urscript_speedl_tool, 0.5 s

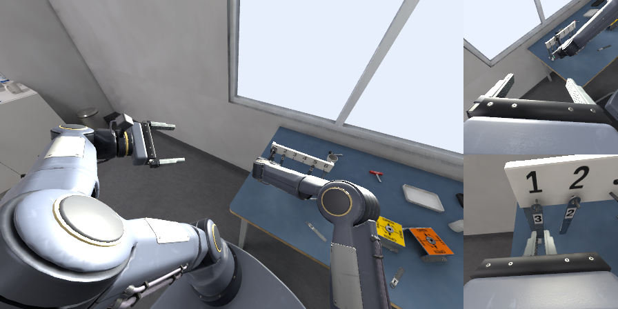R 211 620 542, 41 59 69, 86 0 -51, 13. L -180 328 368, 72 46 52, 35 42 -84, 110. Base. Camera 683, 0 72 70, 100 0 0

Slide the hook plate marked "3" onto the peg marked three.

speedl(in_tool([-0.026, 0.071, -0.050, 0.00, 0.00, 0.00]), a=5) # right
rq_move(234) # right
speedl(in_tool([0.000, 0.000, 0.000, 0.00, 0.00, 0.00]), a=5) # left
rq_move(0) # left
set_base([0.000, 0.000, 0.000])
